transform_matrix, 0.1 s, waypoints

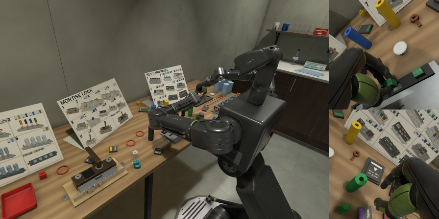R 457 -298 165, -1 1 -100, 100 -1 -1, 10, tips 15 30 124, 15 64 125, 6 44 74, -10 40 66, -22 39 60. L 463 -86 56, 0 1 -100, -100 -4 0, 9, tips 15 -34 124, 24 -57 125, 6 -58 125, -10 -43 56, -22 -41 51. Base. Camera -158 717 703, 59 -63 -50, -70 -71 7
right matrix: 0.007 1.000 -0.008 0.457 1.000 -0.007 0.009 -0.298 0.009 -0.008 -1.000 0.165; gripper: 0.010; thumb: 0.015 0.030 0.124; index: 0.015 0.064 0.125; middle: 0.006 0.044 0.074; ring: -0.010 0.040 0.066; little: -0.022 0.039 0.060
left matrix: 0.040 -0.999 -0.001 0.463 -0.999 -0.040 0.014 -0.086 -0.014 0.000 -1.000 0.056; gripper: 0.009; thumb: 0.015 -0.034 0.124; index: 0.024 -0.057 0.125; middle: 0.006 -0.058 0.125; ring: -0.010 -0.043 0.056; little: -0.022 -0.041 0.051
base: 0.000 0.000 0.000

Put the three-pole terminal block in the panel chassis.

right matrix: 0.007 1.000 -0.007 0.457 1.000 -0.007 0.010 -0.298 0.010 -0.007 -1.000 0.165; gripper: 0.009; thumb: 0.015 0.029 0.124; index: 0.016 0.063 0.125; little: -0.021 0.039 0.060
left matrix: 0.039 -0.999 -0.003 0.464 -0.999 -0.039 0.014 -0.086 -0.014 0.002 -1.000 0.048; gripper: 0.000; thumb: 0.019 -0.054 0.117; index: 0.022 -0.046 0.120; middle: 0.006 -0.050 0.121; ring: -0.011 -0.042 0.056; little: -0.021 -0.041 0.052
